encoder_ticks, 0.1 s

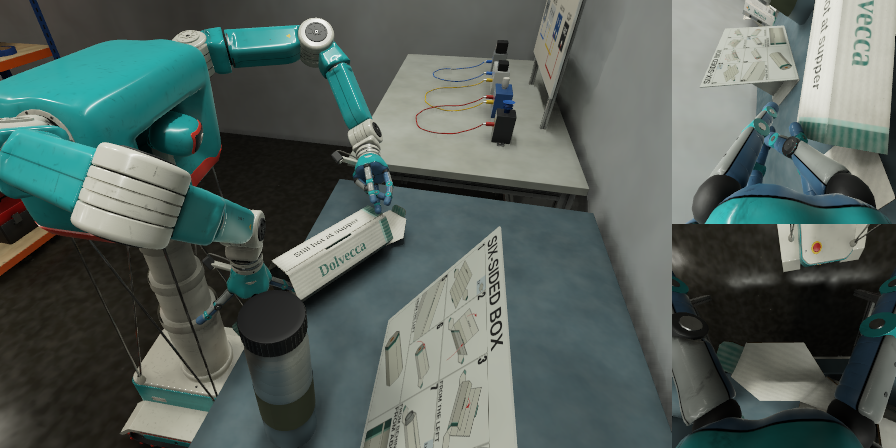R joints 95 48 -120 123 77 -49 58, 324 -203 791, -4 -3 -100, 80 60 -5, 126, tips 0 -105 99, 104 0 100, 0 105 99, -104 0 100. L joints 89 44 -114 85 -127 -30 -73, 544 33 930, 23 -93 -29, -94 -13 -32, 0, tips 0 -21 112, 18 0 131, 0 -25 130, -18 0 131. Torso joints 427. Base. Camera 607 -709 1430, -16 78 -60, 98 19 -2
3124,2593,680,3450,2921,1488,2706,126,0,-105,99,104,0,100,0,105,99,-104,0,100,3059,2549,749,3015,608,1702,1213,0,0,-21,112,18,0,131,0,-25,130,-18,0,131,427,0,0,2048

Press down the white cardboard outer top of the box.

3122,2582,678,3434,2949,1482,2686,126,0,-106,98,106,0,98,0,104,101,-106,0,98,3053,2543,749,3011,608,1706,1210,0,0,-23,110,18,0,131,0,-21,130,-18,0,131,427,0,0,2048
